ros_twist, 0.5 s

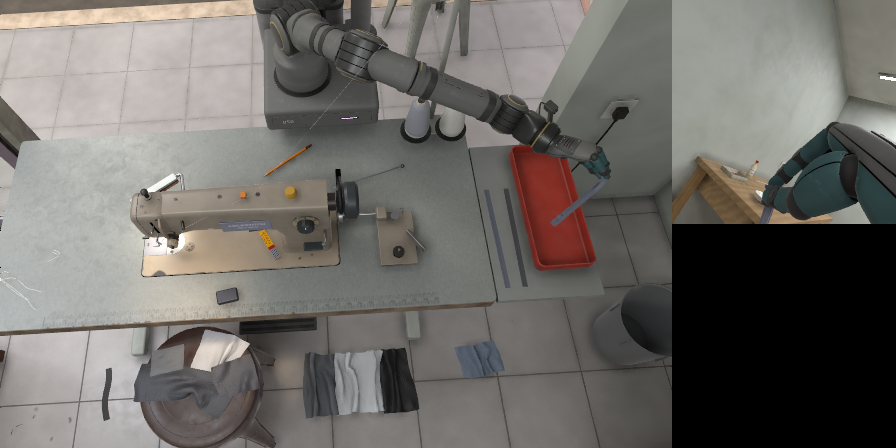R 496 586 1040, 42 66 -62, 57 34 74, 0, tips 13 33 105, 14 45 106, 5 37 57. Base. Camera 990 57 1942, -43 0 -91, 6 100 -2

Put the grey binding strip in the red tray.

twist: {linear: {x: -0.074, y: -0.001, z: -0.164}, angular: {x: -0.08, y: 0.33, z: -0.08}}
gripper: {position: 0.000}
thumb: {thumb_x: 0.000, thumb_y: 0.000, thumb_z: 0.000}
index: {index_x: 0.000, index_y: 0.000, index_z: 0.000}
middle: {middle_x: 0.000, middle_y: 0.000, middle_z: 0.000}
cmd_vel: {linear: {x: 0.000, y: 0.000}, angular: {z: 0.000}}
